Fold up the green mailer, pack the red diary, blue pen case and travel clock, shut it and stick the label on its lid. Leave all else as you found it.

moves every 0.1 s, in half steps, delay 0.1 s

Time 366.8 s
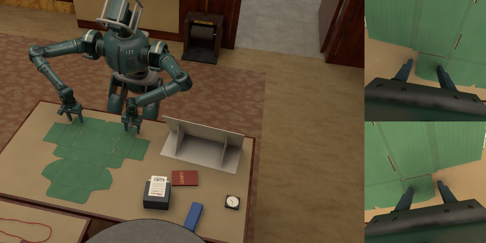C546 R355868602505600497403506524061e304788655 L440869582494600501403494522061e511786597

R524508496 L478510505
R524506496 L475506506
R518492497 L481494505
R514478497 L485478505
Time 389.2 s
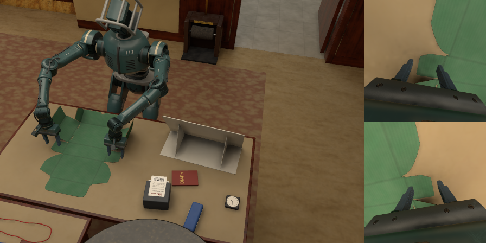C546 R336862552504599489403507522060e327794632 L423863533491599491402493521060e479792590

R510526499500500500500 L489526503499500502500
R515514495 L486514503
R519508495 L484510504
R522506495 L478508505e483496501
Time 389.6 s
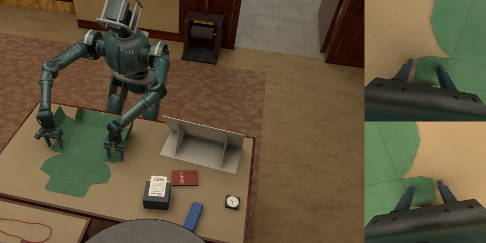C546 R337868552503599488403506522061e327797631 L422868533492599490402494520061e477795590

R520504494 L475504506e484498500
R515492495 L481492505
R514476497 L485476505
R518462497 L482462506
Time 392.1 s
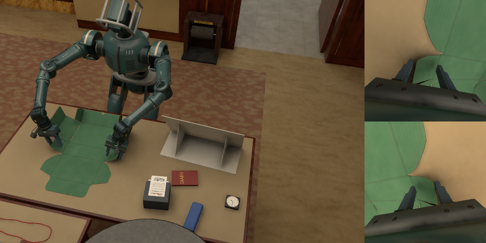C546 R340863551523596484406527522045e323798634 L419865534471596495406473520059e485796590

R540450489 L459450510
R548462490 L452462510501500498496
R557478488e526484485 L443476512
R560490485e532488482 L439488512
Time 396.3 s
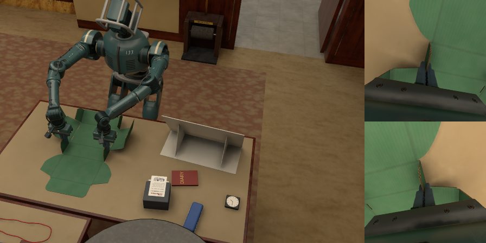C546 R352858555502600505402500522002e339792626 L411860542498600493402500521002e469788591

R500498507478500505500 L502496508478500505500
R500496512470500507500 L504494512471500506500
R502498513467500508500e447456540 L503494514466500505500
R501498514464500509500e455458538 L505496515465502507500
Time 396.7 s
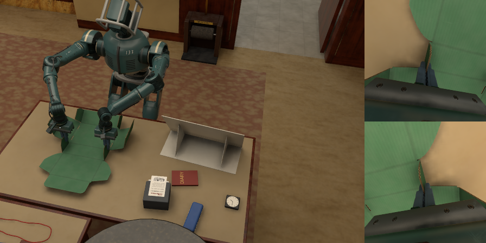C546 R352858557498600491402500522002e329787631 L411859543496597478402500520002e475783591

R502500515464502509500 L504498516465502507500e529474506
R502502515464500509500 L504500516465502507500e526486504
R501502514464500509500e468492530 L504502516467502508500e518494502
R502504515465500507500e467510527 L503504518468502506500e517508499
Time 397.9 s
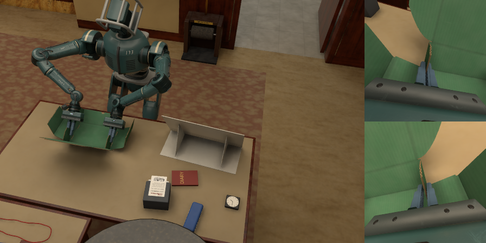C546 R354858566483563424402500522014e311787647 L413858552482552416402500521002e483785591

R489502503518500497509
R493502503526500495500
R498500503532500494500
R500498504533500492500e508484495
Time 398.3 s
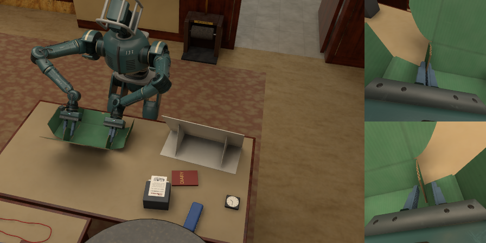C546 R352858567485572432402500522032e311784647 L413858552482551416402500521002e483785591

R501498505533500492500e502502497
R500500507535502493500
R503502507535500493496
R504498505535500493500
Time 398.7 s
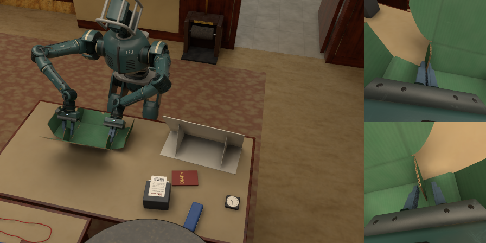C546 R352858568489587453403500523032e312782646 L413858552482551416402500521002e483785591

R503500507536500491497
R506502506536500491500
R507502507535500493496
R507502507535500493500
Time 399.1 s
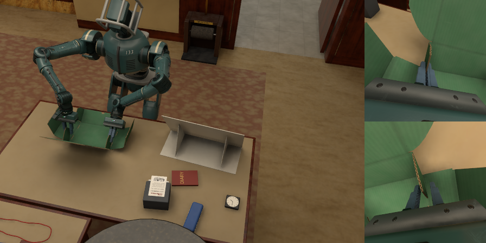C546 R353858570495597477402500522025e317783642 L413858552482551416402500521002e483785591

R507502507533500492497e532508470
R506500506533500492500
R506500506532500494500
R505500503521500496500
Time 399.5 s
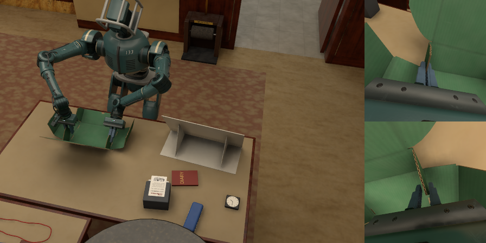C546 R355858571501600503402500522018e323785635 L413858552482551416402500521002e483785591

hold
hold
R498502499500502500482
hold
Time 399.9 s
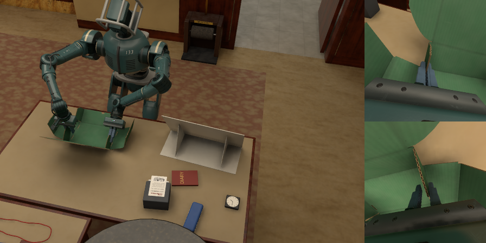C546 R355857572502599512402500522018e326787633 L413858552482551416402500521002e483785591

hold
hold
hold
hold
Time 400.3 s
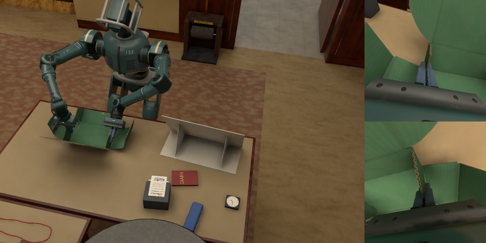C546 R355857572502599512403499523002e326787633 L413858552482551416402500521002e483785591

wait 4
R501502498
hold
hold
L503510499504500498513
L507508500504500498528
L512496503
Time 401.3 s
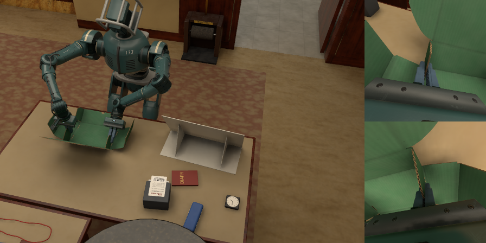C546 R355857572502599513403499523002e327787633 L413859552482552417402500521011e483785591

L517482515503500499523
L520468529515500495500
L521456543529500492512
L520450555535500493500
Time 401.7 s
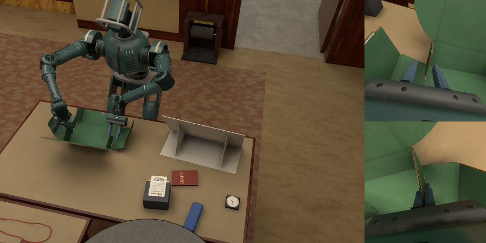C546 R355857572502599513403499523002e327787633 L417854557483559421402500521042e487781592

L521452562535498493503
L521456574536498491500
L521464585536500491500
L522482591531500491500e515468518
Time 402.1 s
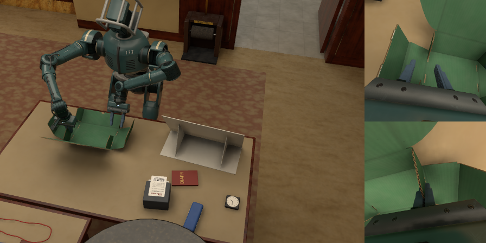C546 R355857572502599513403499523002e327787633 L422843572487579440402500521048e495769597

L520498590529500492495e507478511
L515510582525500494500e501492505
L513516571521498496500e497500501
L509514547514498497500
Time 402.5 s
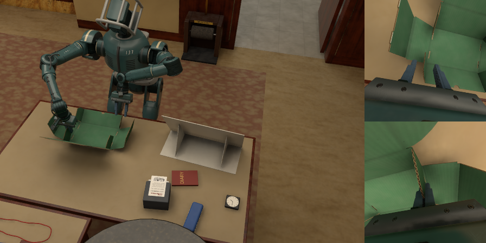C546 R355857572502599513403499523002e327787633 L425843591490589456402500521043e498764600

L504508524508500498500
L501504510
hold
hold
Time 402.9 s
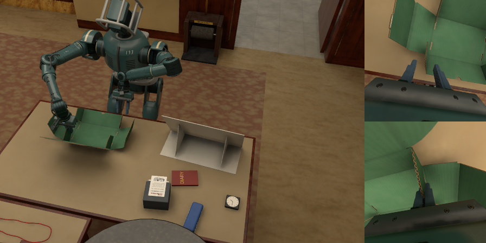C546 R355857572502599513403499523002e327787633 L426845596491592461402500521043e497765600

hold
L500514493486500501500
L497528489472500504500
L496532488467500508500
L493530489469498509488
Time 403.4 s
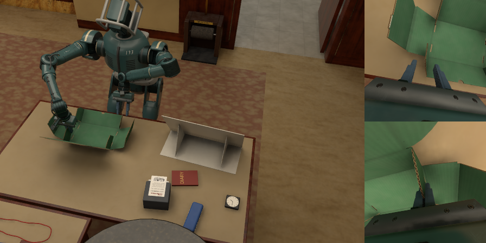C546 R355857572502599513403499523002e327787633 L426848595491587451402501521043e493766598

L490524489478500505500
L485520491489500503480
L482516491495500501500
L482514491
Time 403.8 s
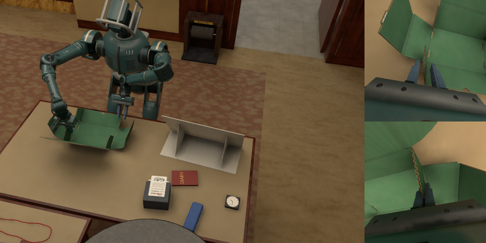C546 R355857572502599513403499522002e327787633 L424853592487577437402500520023e485770595

L489510495
hold
hold
L500500500500500500482
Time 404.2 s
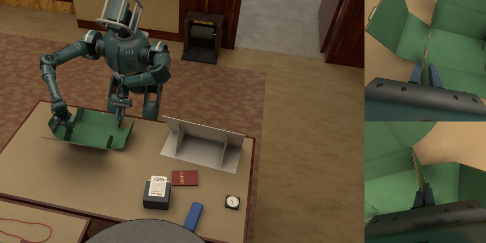C546 R355857572502599513403499523002e327787633 L421855591487576437402500520018e482772594

hold
hold
hold
R500504500498500499500 L499500497503500499500
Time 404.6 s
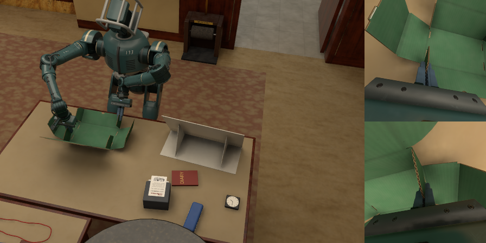C546 R355857572502599513403499523002e327787633 L421855591487576436402500520003e482772594

R500508504493498500500 L498500492514500497500
R499510509490498501500 L497498486525500494500
R498512511489500503500 L497500482530500493500e531484507
R499512509489500503500 L497500482529498494500
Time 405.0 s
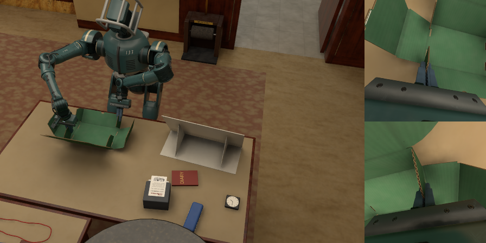C546 R355858573501600506402500522002e324786634 L421855590490584447402501521002e486771595

R500512507489500503500 L497502482529498494500
R500512507492500502500 L495502481530498493500
R500512507492500502500 L495504481530498493500
R500512507489500503500 L496506479529498494500
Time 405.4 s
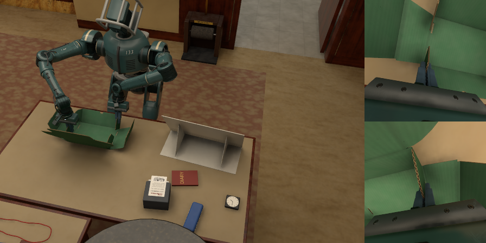C546 R355859574499600497402500522002e320785638 L420855586494595470402500520002e490770596

R500514507489500503500 L496506479527500493500
R500514507492498502500 L495508481527500493500
R500514507492498502500 L495510481529498492500
R500514507492500502500 L495510481529498492500
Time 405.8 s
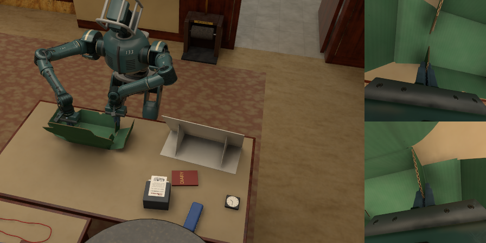C546 R355860574497599487402500522002e317784640 L420855583498600493402500521002e491775594

R501514505492500502500e497492505 L495512481527498493500
R501514505492500502500e496492507 L494514482527498493500
R501516505491500504500 L496516484529498492500
R501516505491500504500 L495516485526500492500
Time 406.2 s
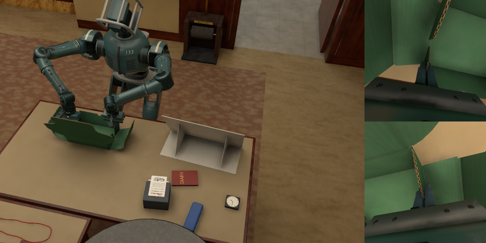C546 R356862575495597478403500523002e316782642 L419857579503598518402500520002e486781592

R506518506488510504500 L496512491515500495500
R511520505486520508500
R515520502486526508500
R516520500487524506500 L499506497497498501513
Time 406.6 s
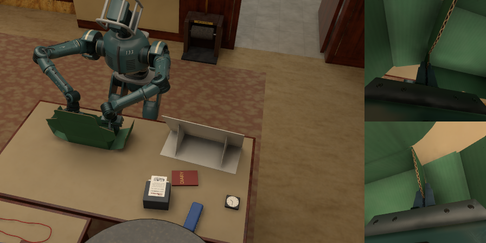C546 R357863575487593466406499533002e316781642 L419858578506596528402500521002e482786591

R511516502491514504500 L501506498
R506512501500504500500 L504504498498500499521
L506488494
L506470487498500499500
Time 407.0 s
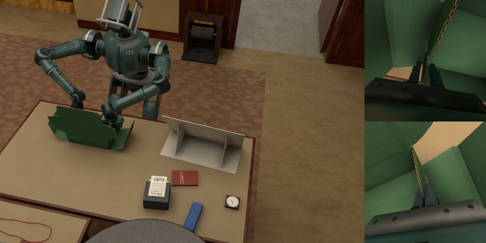C546 R359864575481591463409498542002e319781640 L419858578506596528402500521026e482786591

L506444478496498502500e507464507
L511424471492498505500e520458510
L530432467485498512500e554462515
L551452466479498520496
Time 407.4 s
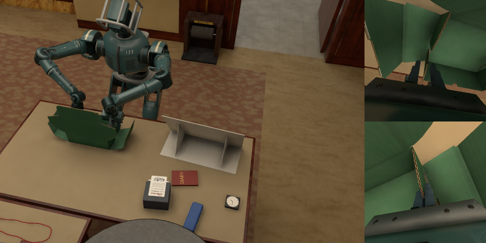C546 R359864575481591463409498542002e319781640 L421845573502597523402498520026e485780592

L563462466474498524500
L566468465474498524500
L570484466478498524503
L578502468485498524508
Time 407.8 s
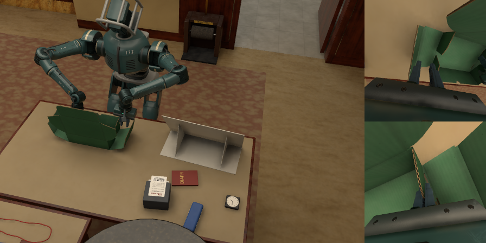C546 R359864575481591463409498542002e319781640 L435837566484599504403484520022e506776598

L588520472491496523500
L586528475495496520500
L553520486497498512500e548520532
L518508494498500503500
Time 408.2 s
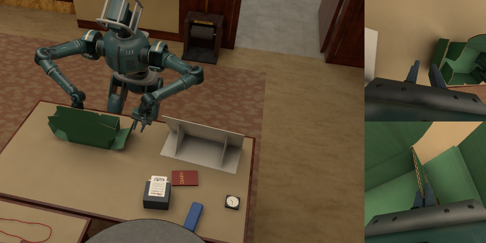C546 R359864575481591463409498542002e319781640 L454841560469595496407470519030e527784608

hold
hold
L505506541498500496500
L511512582494500494500
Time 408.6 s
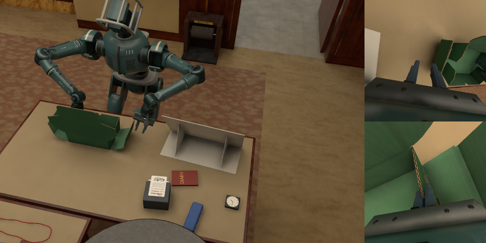C546 R359864575481591463409498542002e319781640 L454841560468595495407470519030e529784609

L510516595493500493500
L501516590493500493500
L486518580493502493500
L468518567493502493500e487486490
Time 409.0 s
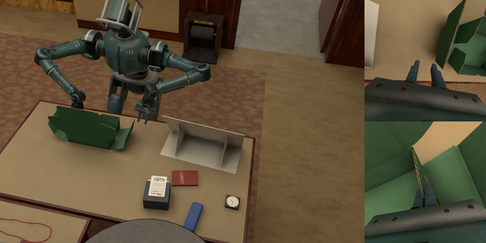C546 R359864575481591463409498542002e319781640 L455845581474596489405476521030e537786617

L444520553494500491500
L426520541494498491500
L415522535494500491500
L411522530493500493500e388476434
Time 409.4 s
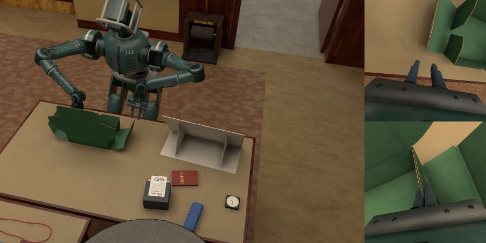C546 R359864575481591463409498542002e319781640 L442849591480597483404484522030e529782609

L412520526493498493500e383478442
L419518518493498493500e387486454
L433514501494500494500e408496470
L449508488e439496484
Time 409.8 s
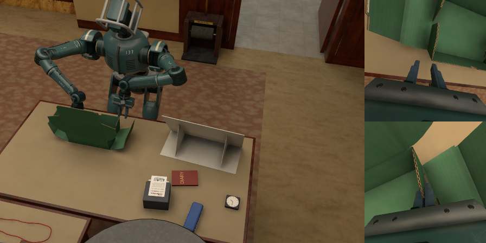C546 R359864575481591463409498542002e319781640 L424853596486596477403491522030e504777597

L461504479499500497500e457500490
L468502476
R502512501500502500500 L479502480
R504512500499506502500
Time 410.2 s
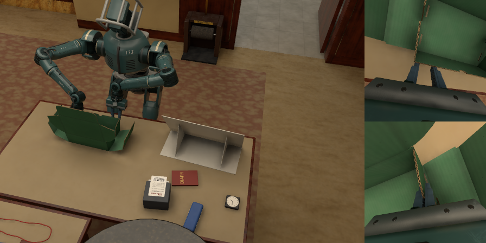C546 R359864575481591463410498543002e319781640 L416854592488597477403494522029e493777594

R507514500497508501500
R507514500496508502500 L503500499
L526496511501500503500
L552490522501500505500
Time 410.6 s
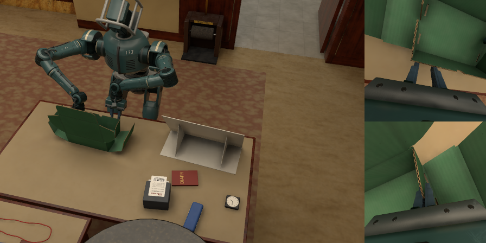C546 R360864575478591464412498548002e321782638 L416854592488596477403493522030e492777593

L573484512503500507500
L585482491507500507500
L592480479509502508500
L594480473509502508500
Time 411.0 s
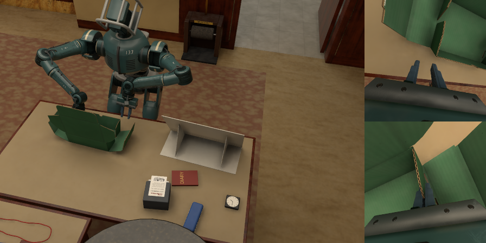C546 R360864575478591464412498548002e321782638 L433850593482596480403487522030e511778599

L589480465509500508500e604522571
L582480459509500508500e583522567
L565482448507500507500e551516547
L544486436509502505500
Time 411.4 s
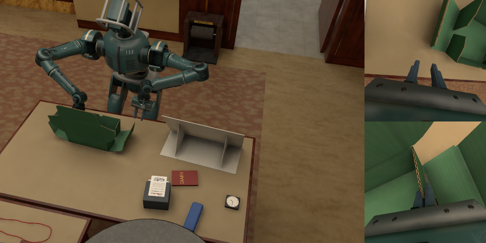C546 R360864575478591464412498548002e321782638 L452846586475596487405478522030e534783614

L521488419509502505500
L504490409509502505500
L493492409509502505500
L488494416506500506500
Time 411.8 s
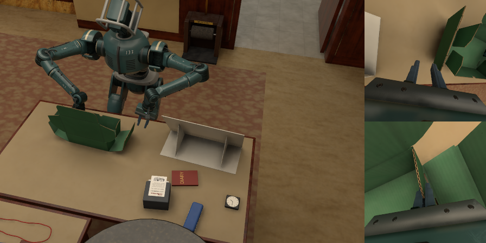C546 R360864575478591464412498548002e321782638 L456843568470595494406472522030e535785614

L491496443502500504500
L495498469
L498500487500500500500
hold
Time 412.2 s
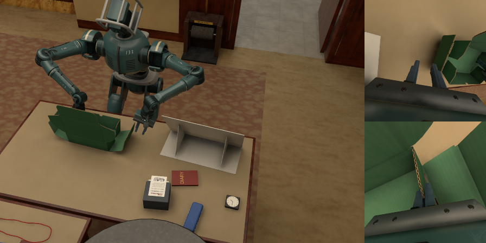C546 R360864575478591464412498548002e321782638 L454842558468595497407469521030e528785608

hold
L462488500501504491495e462476477
L425474503504508482493e422462455
L409474510505510477500e404458453
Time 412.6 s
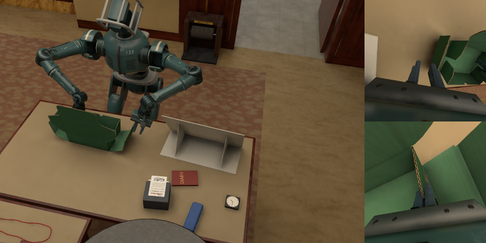C546 R360864575478591464412498548002e321782638 L449840558472596498406473523022e525783606

L416486519505508477503
L423502535506506478500
L428516549507504476504
L438528556507502476500
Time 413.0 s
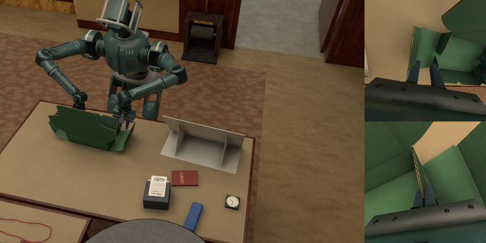C546 R360864575478591464412498548002e321782638 L431838564489599504405488528029e505776597

L449538553507500481500
L467556538506500487500
L485568521503500495489e471520489
L490566513501500498500
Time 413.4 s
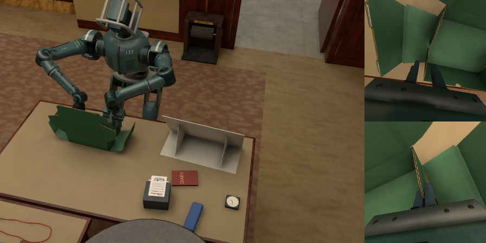C546 R360864575478591464412498548002e321782638 L421848574502600509404500528029e489777593

L490552508
L492530505
hold
hold
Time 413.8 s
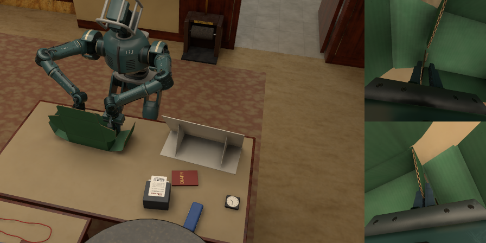C546 R360864575478591464412498548002e321781638 L420857575503600509404500528018e486781592

L501500498500500500482
hold
hold
hold
hold
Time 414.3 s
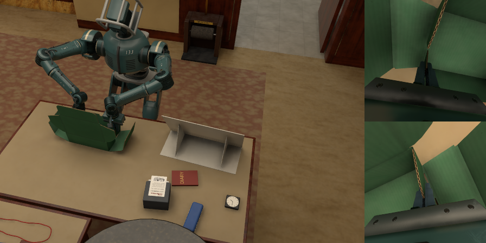C546 R360864575478591464412498548002e321782638 L420857575503600509404500528003e486781592

hold
R499512502499500502500
R497510501505500499500 L499502497503500499500
R498506499511500497500 L499502497505500499500
R498506499511500497500 L497506493514500497500
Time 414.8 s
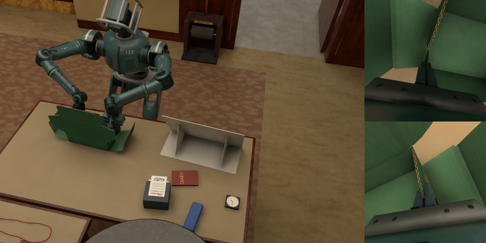C546 R360864575479591465412498548002e321782638 L420857575503600509404500527002e486781592

L497510489523500493500
L497510489524500491500
L496508491520500494500
R500512500499502502500 L498504496512500496500
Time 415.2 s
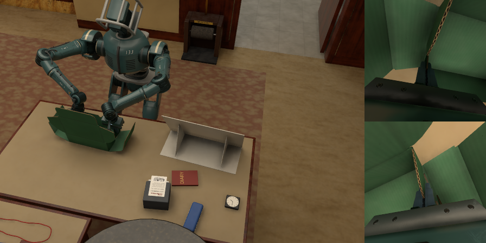C546 R360864575480593468412497548002e321782638 L419859573506597523404500528002e481785591

R503514499495506504500e510502492 L498502499
R502514501496506502500e509500494
R500512500e505502496
Re505502496
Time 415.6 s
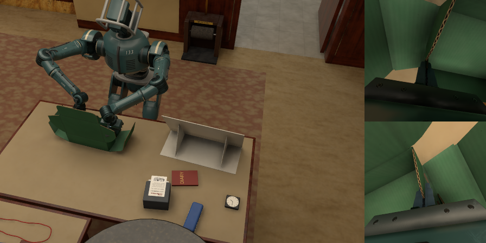C546 R361864575477591465414498551002e322781637 L419859573508596527404500528002e479787590

hold
hold
R499512502499500502500
R502514501496500502500
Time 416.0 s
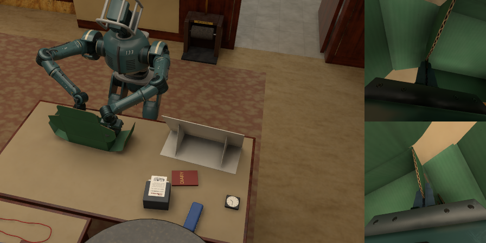C546 R361864575477591465414498551002e323781637 L419859573508596527404500528002e479787590

hold
R502512501
hold
hold
L506498501500500500513
